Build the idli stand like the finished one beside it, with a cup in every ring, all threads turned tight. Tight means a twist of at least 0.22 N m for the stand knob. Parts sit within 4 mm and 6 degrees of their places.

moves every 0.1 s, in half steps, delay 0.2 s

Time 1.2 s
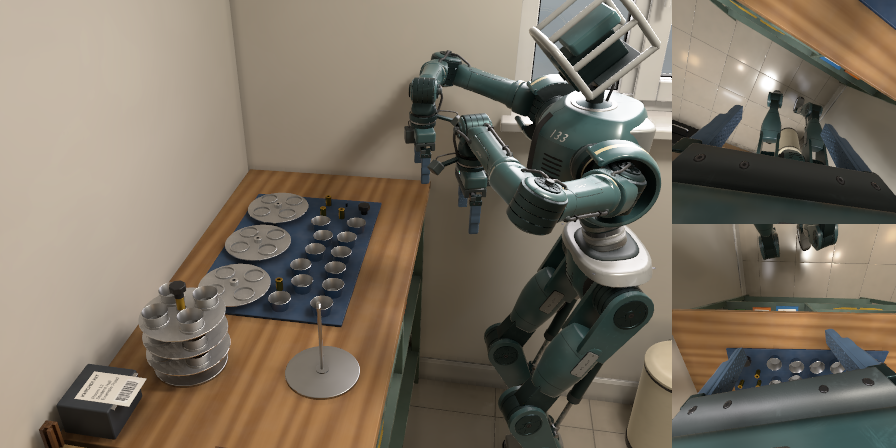C531 R549698648500600499504499400110e571655719 L569698587500600501496499600110e583649513

hold
B502502503
B506506509
B512512518
B517519527
B523526536
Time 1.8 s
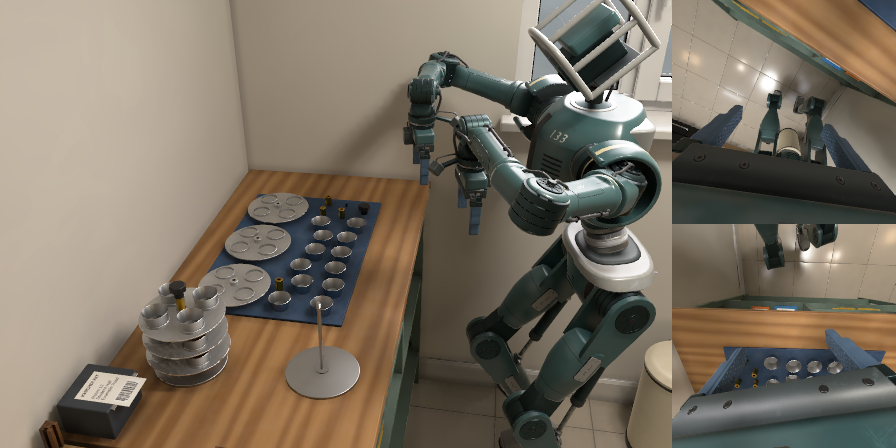C531 R547698645500600499505499400110e569655718 L568698584500600500494500600110e583649511

B527530543
B530534548
B531536551
B533538554
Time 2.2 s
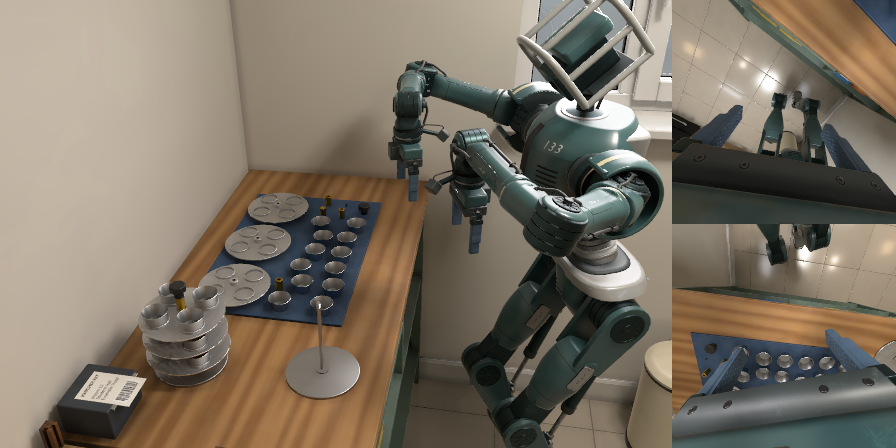C531 R536698622500600499516499401110e551655699 L563698564500600501484500599110e586649495

B533538555
B532537553
B530535549
B528532545
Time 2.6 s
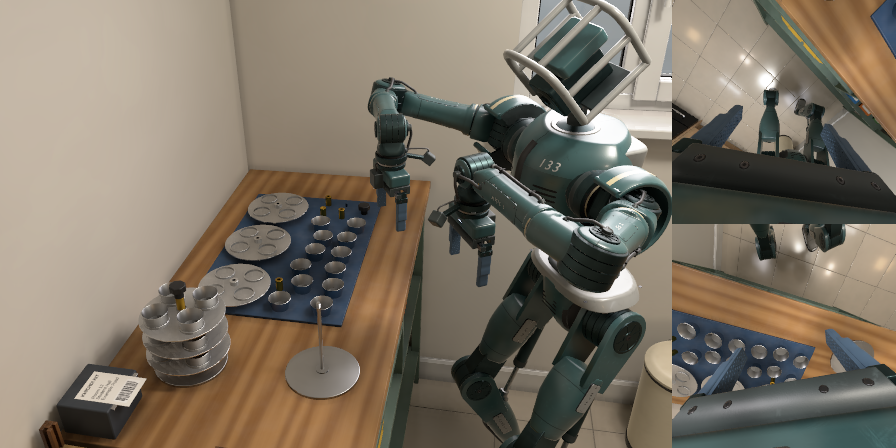C531 R524698587500600499531499405110e528655667 L560699534500600501468499595110e593649470

B524526538
B519521531
B513515522
B508509513
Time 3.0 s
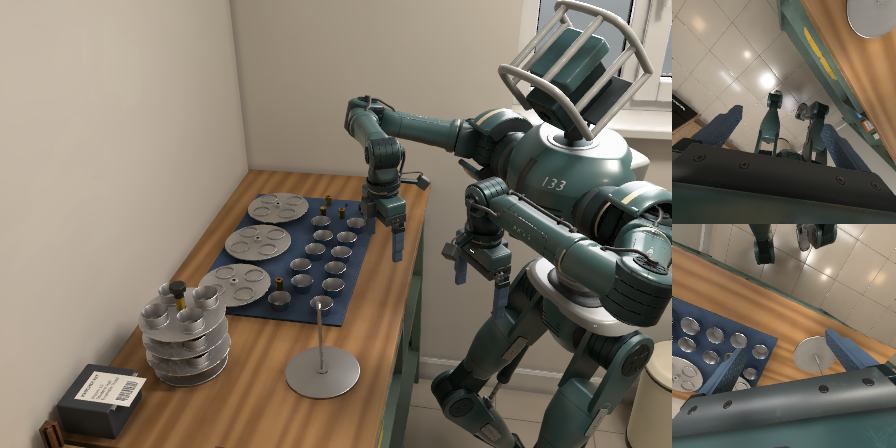C531 R519698556500600499544499410110e510655631 L561699509500600501456499590110e604649447

hold
hold
hold
hold
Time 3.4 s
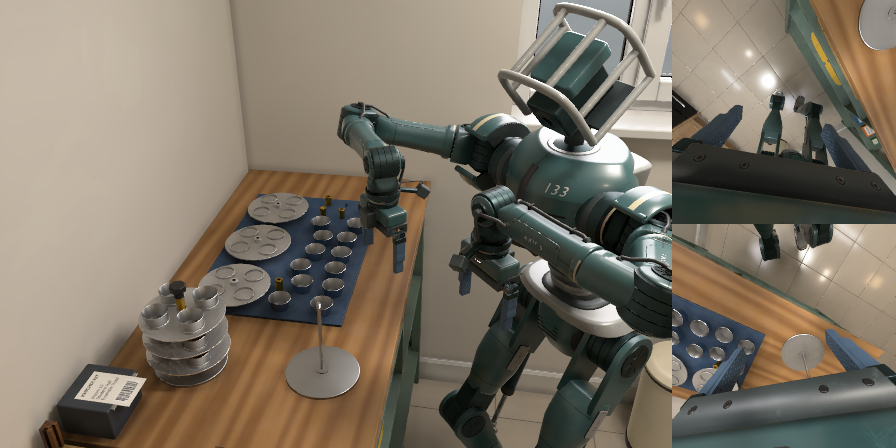C531 R518698551500600499546499411110e507655625 L562699504500600501454499589110e607649444

hold
hold
hold
R495506505500516498500
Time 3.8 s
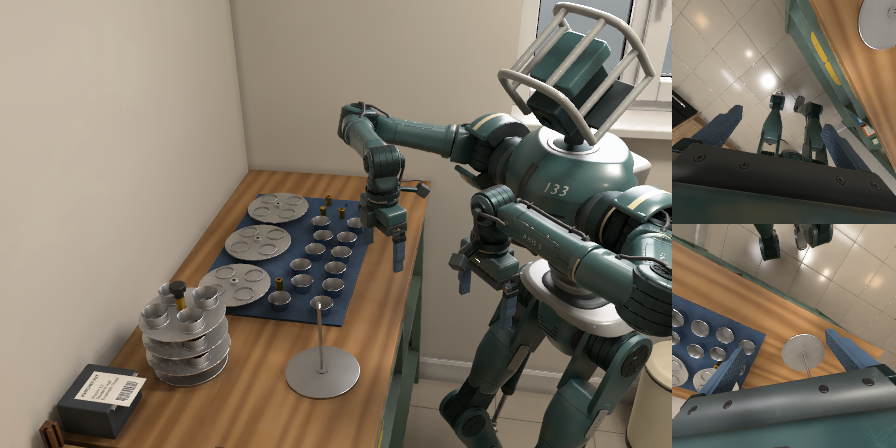C531 R518698551500600499546499411110e508655626 L562698505500600501454499589110e606649444

R487514509501536494500
R478522515502558490500
R470530519503576488500
R468536523501592486500
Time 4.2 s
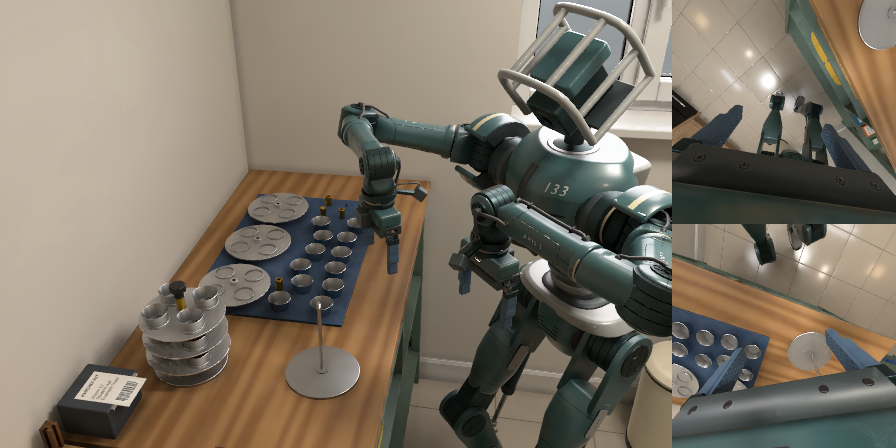C531 R517700553503600500530499405110e508656627 L562698505500600501454499589110e606649444

R465538524498600485500e509518548
R463540526496602484500e512520552
R463540526493602486460e515522555
R463540524490602489460e520522561
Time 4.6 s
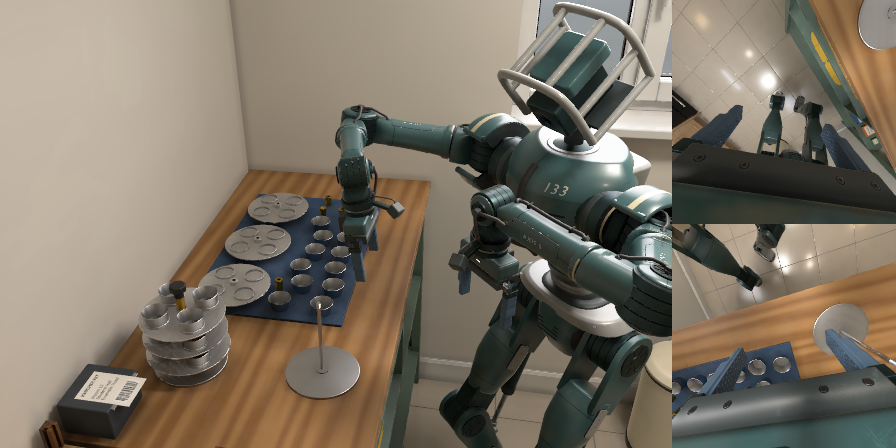C531 R509707557512599494464499407110e508660633 L562698505500600501454499589110e606649444

R463540524488602491460e524520562
R463542524485602492500
R461540523484602496500
R459542523484604498500
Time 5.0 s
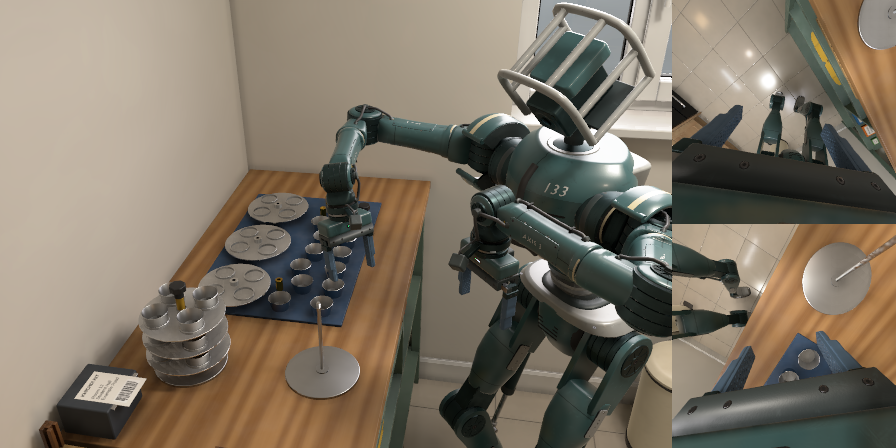C531 R501716562511597478411500455082e512664646 L562698505500600501454499589110e606650444

R461542523485602502500
R461546525484604504500
R461546525486602507500e515510522
R463544524487594509500
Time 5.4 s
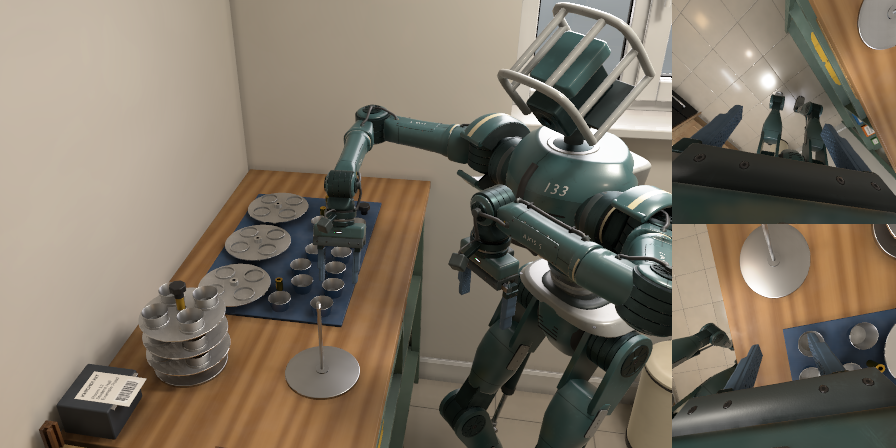C531 R493725567490593466404500527064e518669657 L562698505500600501454499589110e606649444

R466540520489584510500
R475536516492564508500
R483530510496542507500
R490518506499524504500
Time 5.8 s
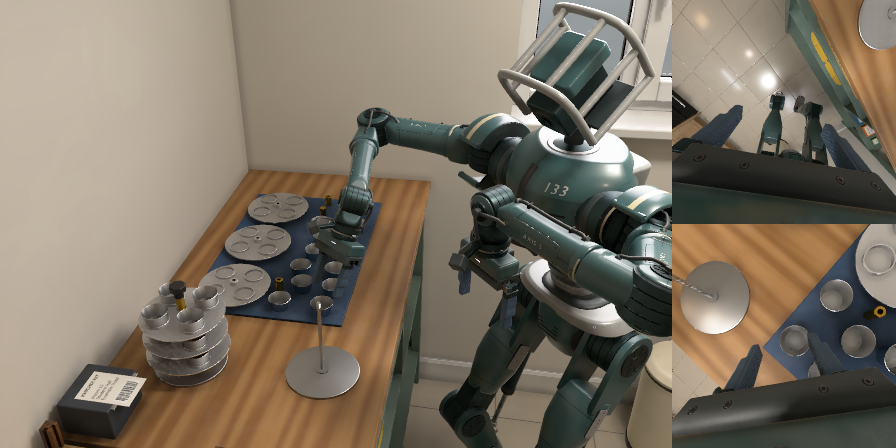C531 R485734571465589472439501579064e520672660 L562698505500600501454499589110e606649444

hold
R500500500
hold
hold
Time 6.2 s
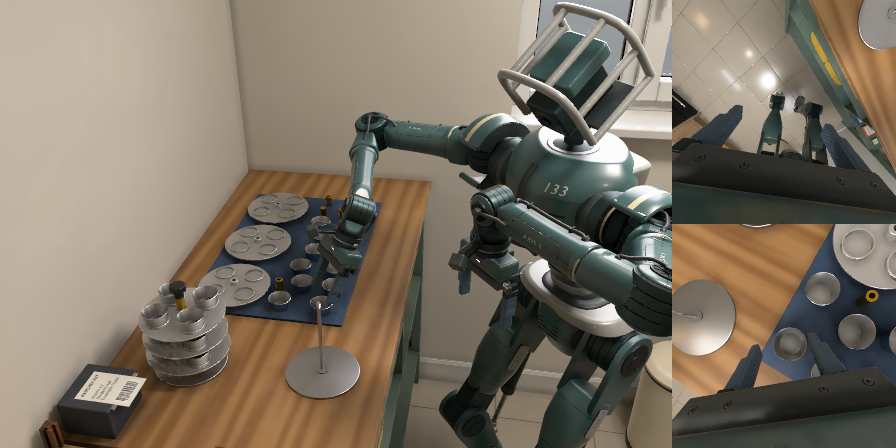C531 R483737572459588477452500588064e519674658 L562698505500600501454499589110e606649444

hold
R493488504
R484482508500502500500
R472492514500504500500
R467512517500506500500
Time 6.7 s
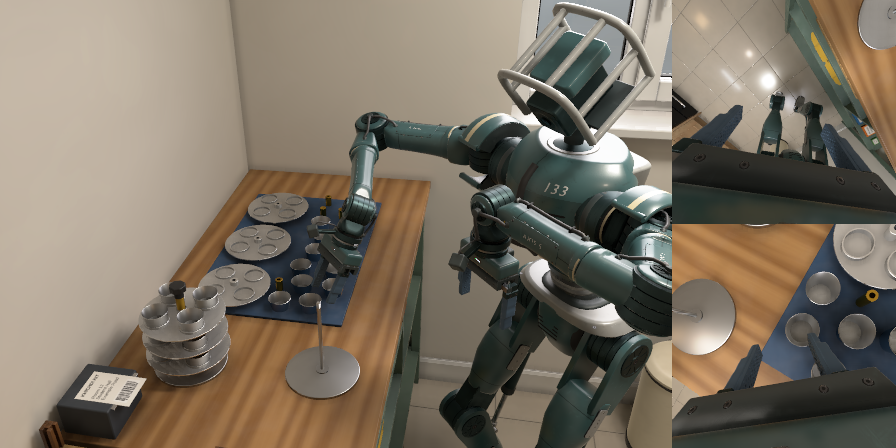C531 R483736573459588477452500588064e519673658 L562698505500600501454499589110e606649444

R472526514
R485528509
R495518503
hold
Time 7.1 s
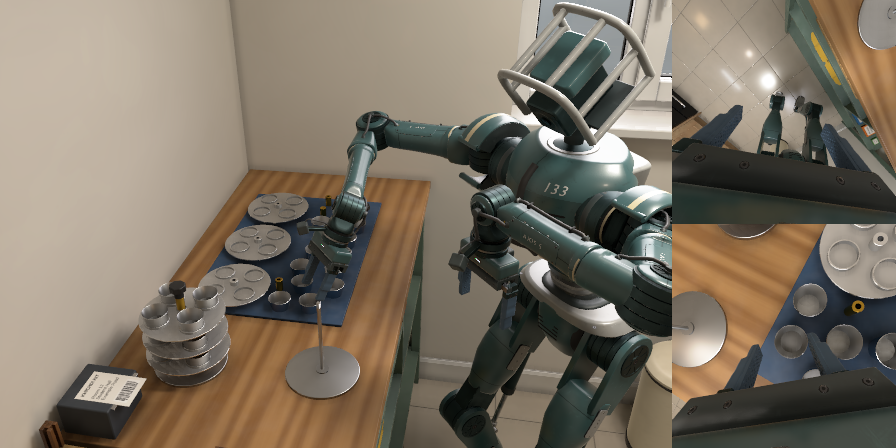C531 R477738575458588478455500589064e519674659 L562698505500600501454499589110e606649444

hold
hold
R495512503
R491526504
R493532502
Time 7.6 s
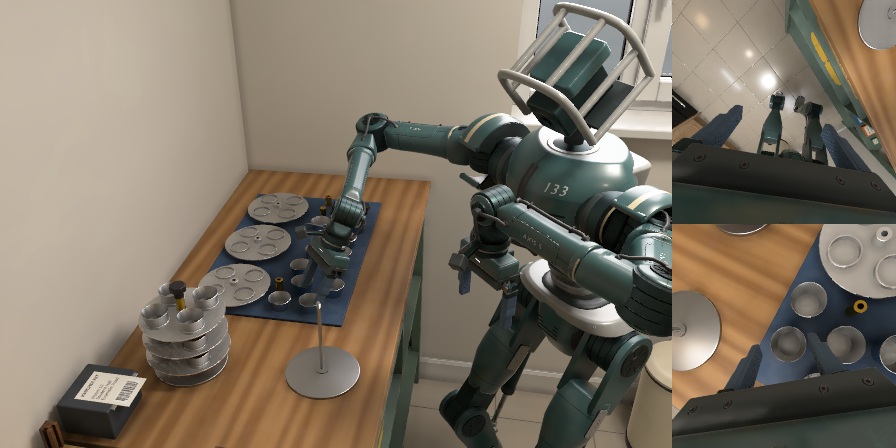C531 R476740576458588478454500589064e519675658 L562698505500600501454499589110e606649444

R498530501
R500518502
R500506500e496494493
Re497494495
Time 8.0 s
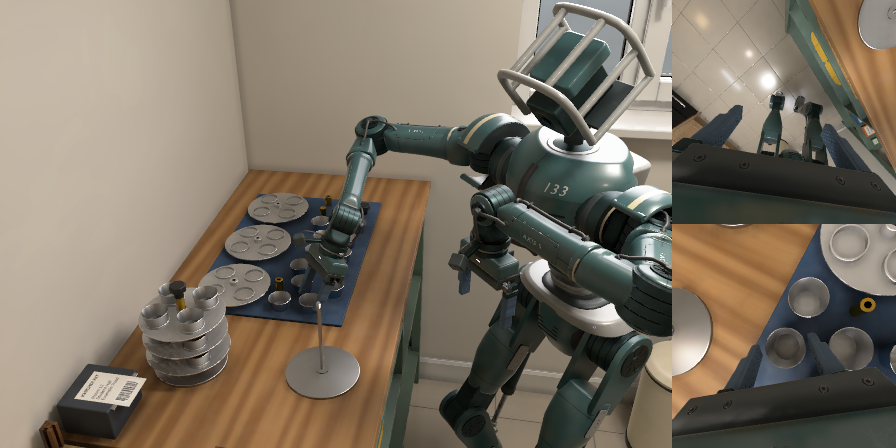C531 R475746576458588478454500589064e519677658 L562698505500600501454499589110e606649444

R500500500500500500479
hold
hold
hold
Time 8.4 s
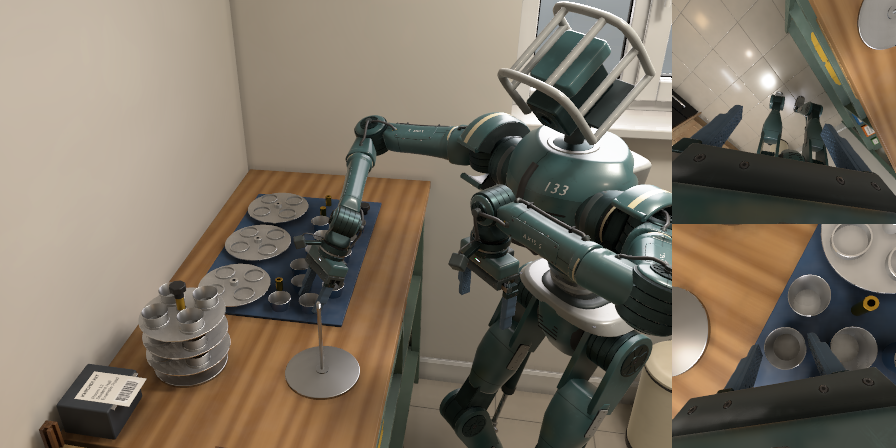C531 R475747576458588478455500589063e519677657 L562698505500600501454499589110e606649444

hold
hold
R500496500
R500482500
R496464499
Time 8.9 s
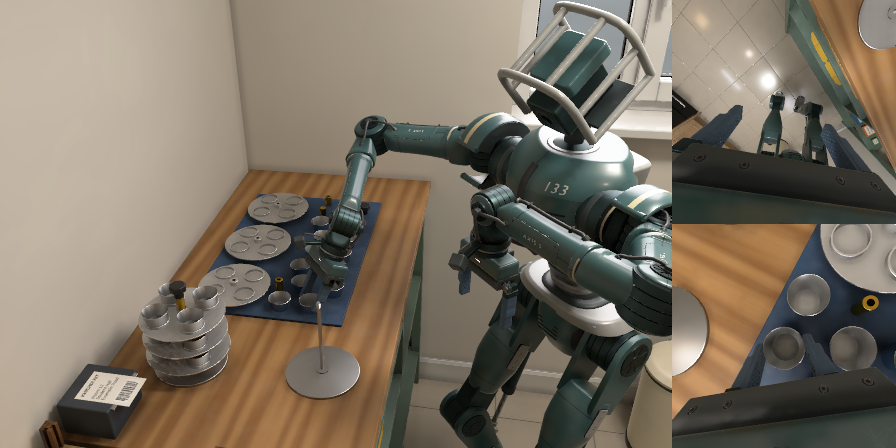C531 R475747576458588478455500589052e519677657 L562698505500600501454499589110e606649444

R483456504500502500500
R465454510502504499500
R436460517500506500500
R414468524500506500500
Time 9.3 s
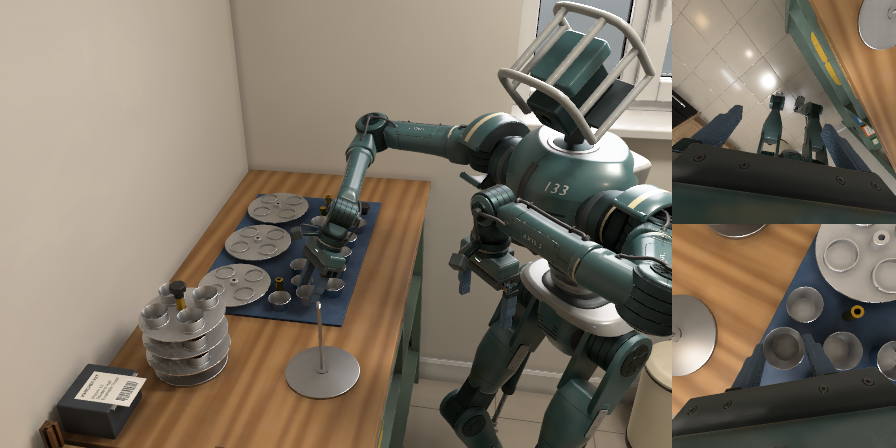C531 R472738577458588479456500590052e519674658 L562698505500600501454499589110e606649444

R398478530500508500500
R393484531502510500500
R391490531501510502500
R391492531500508502500e479496462
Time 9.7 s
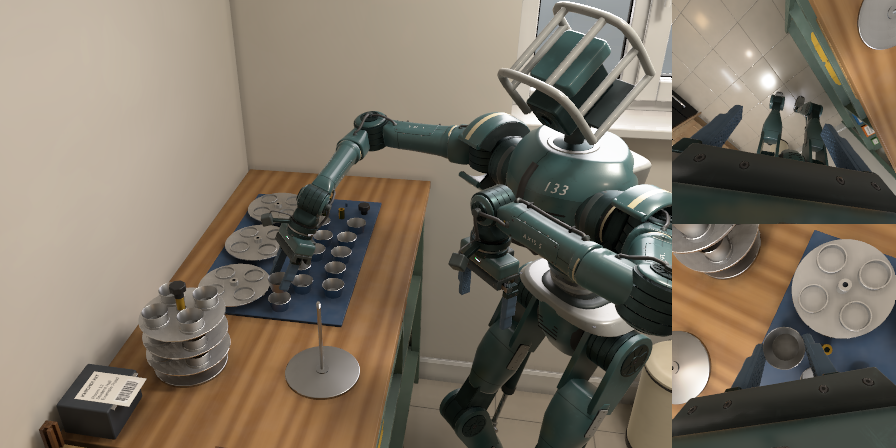C531 R455734582458589481460500592052e517673656 L562698505500600501454499589110e606649444

R391496533500508502500
R391498531501508502500
R403504527502508500500
R414504524500508500500
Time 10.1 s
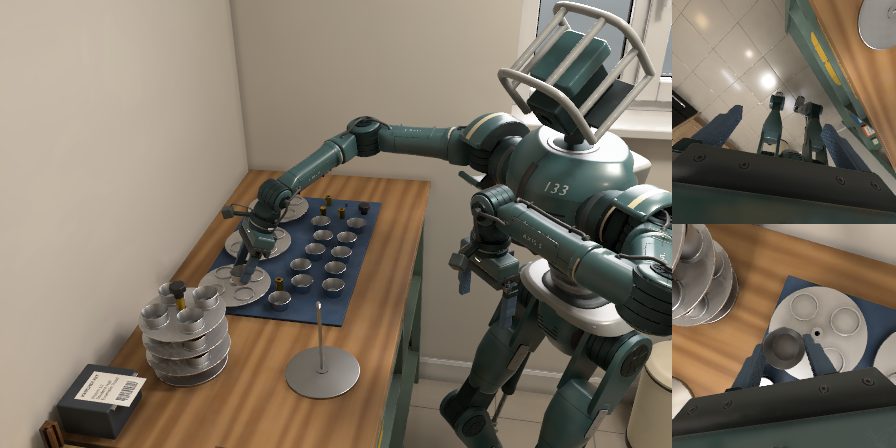C531 R432732588456588484465500594052e513673648 L562698505500600501454500589110e606649444

R435508519
R457510514501504502500
R478506507
hold
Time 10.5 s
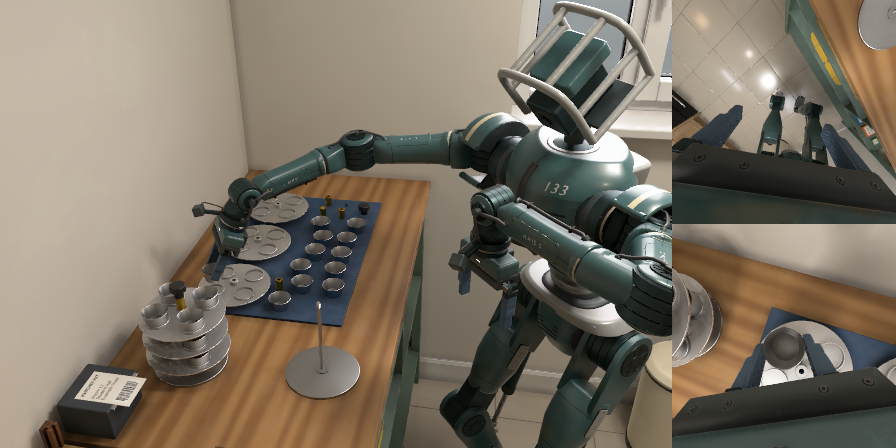C531 R416733592456589485469501595052e508675633 L562698505500600501454500589110e606649444

hold
hold
R507514498
R510524494
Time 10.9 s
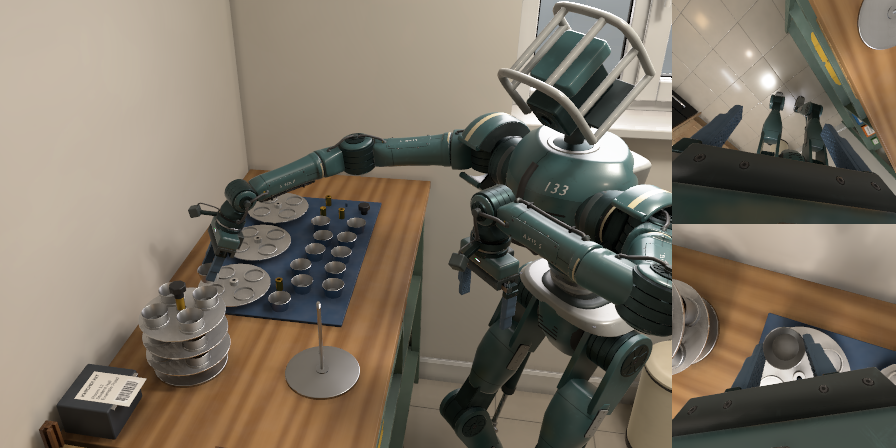C531 R414734593455588486470500596052e507676630 L562698505500600501454500589110e606649444

R507530496
R502530499
R502528499
R502526499
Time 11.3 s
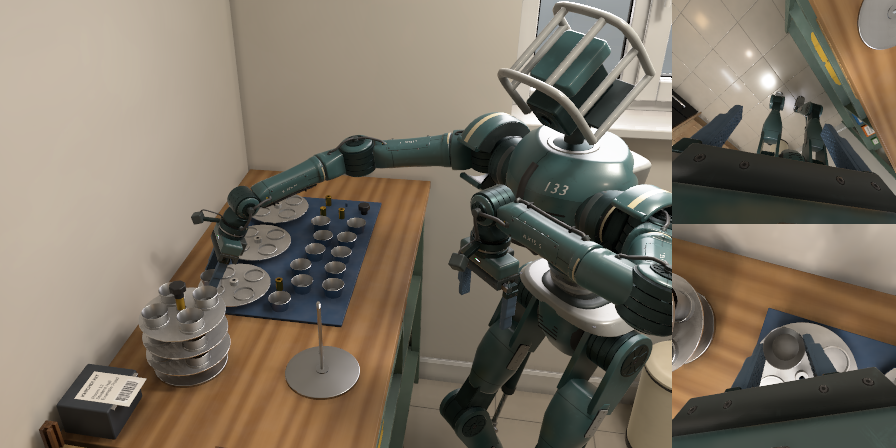C531 R415738592455588486470500596052e508678631 L562698505500600501454499589110e606649444

R500516500
R500508500500500500512
R500502500
R500502500
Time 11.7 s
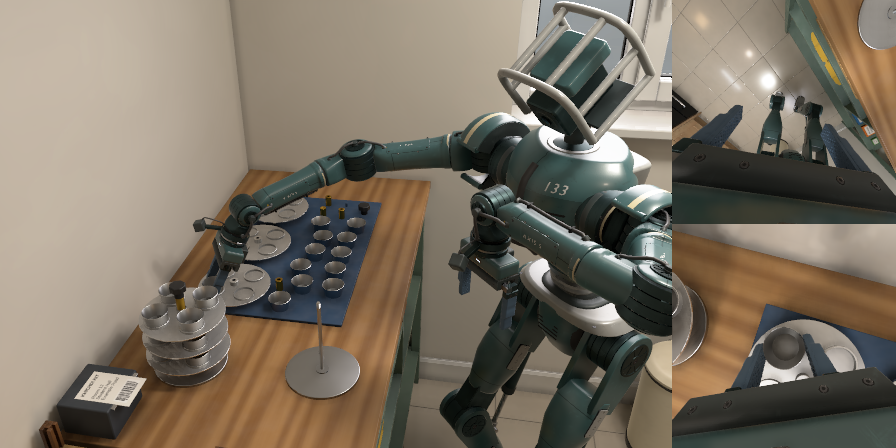C531 R416743592455588486471500596052e508680630 L562698505500600501454499589110e606649444

hold
R500498500
R500484500
R504468499
R524462502500500498500
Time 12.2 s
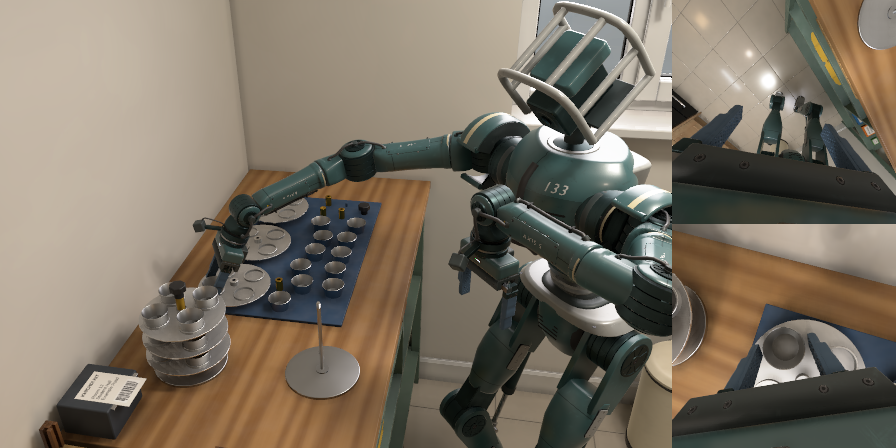C531 R416743592455588486470500596064e508680630 L562698505500600501454499589110e606649444

R549466504501498496500
R577476505501498496500
R598484504501498494500
R614492506501498494500
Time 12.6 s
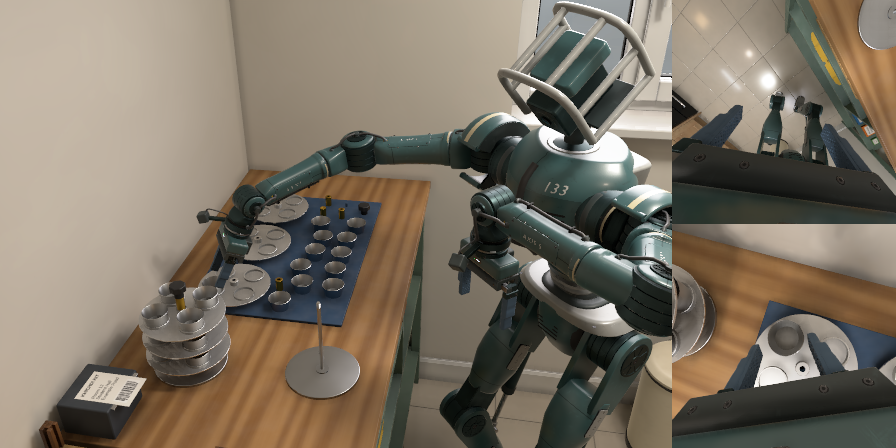C531 R422735592456589486470500595064e510675641 L562698505500600501454499589110e606649444

R616498506500498492500
R616506506500498492500e539488565
R614510506502498492500e536488554
R606514506502500492500
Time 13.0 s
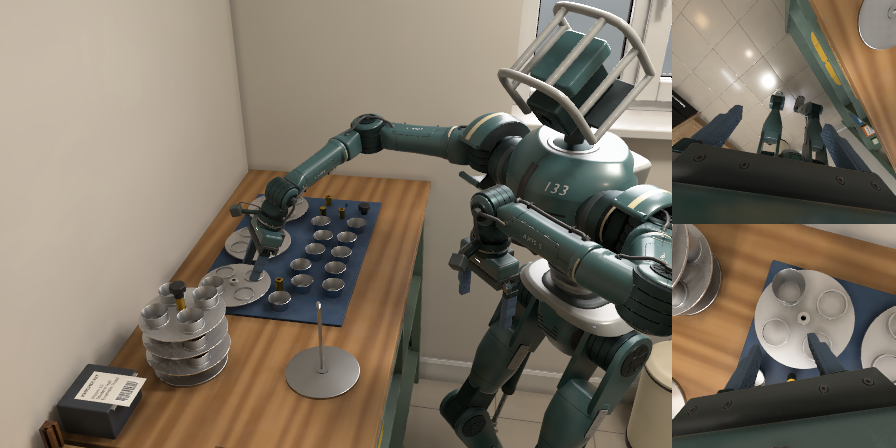C531 R443734594459590487469500595064e516673654 L562698505500600501454499589110e606649444

R594518505501500494500
R567522504
R541522502501498496500
R518514500
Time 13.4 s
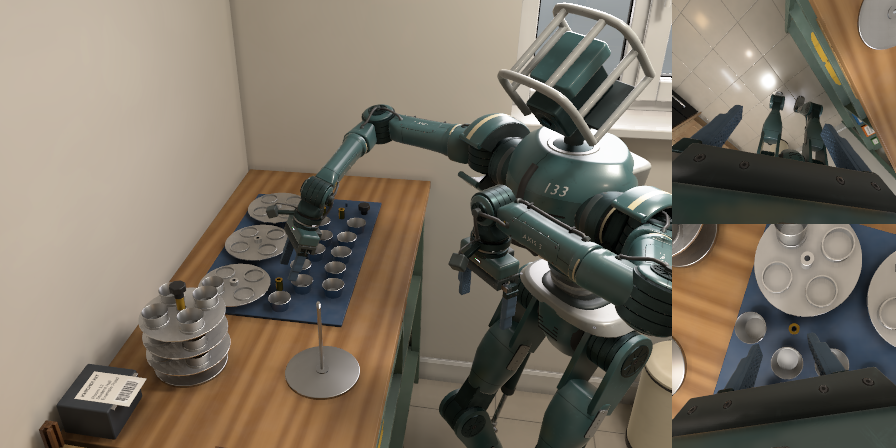C531 R466737595463592488468499595064e525672666 L562698505500600501454499589110e606650444

hold
hold
hold
R500502500500496500500
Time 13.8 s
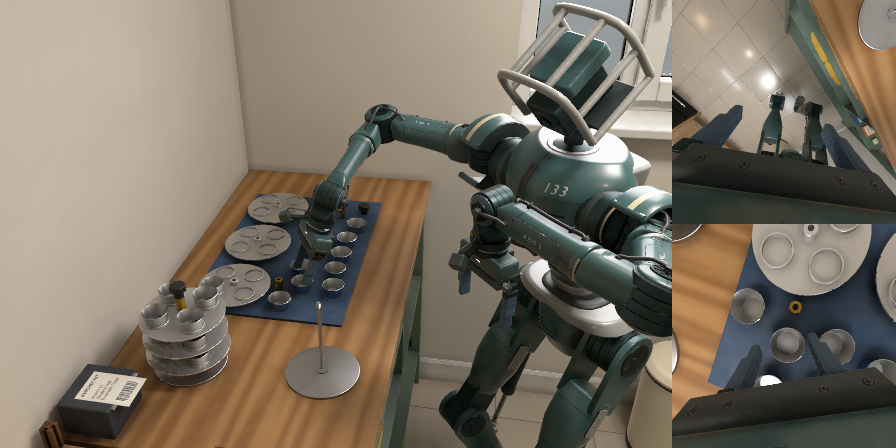C531 R470740596465593488467500594064e525672666 L562698505500600501454499589110e606649444

R500502500500490500500
R500502500500486500500
R500502502500486500500
R500502502500486500500
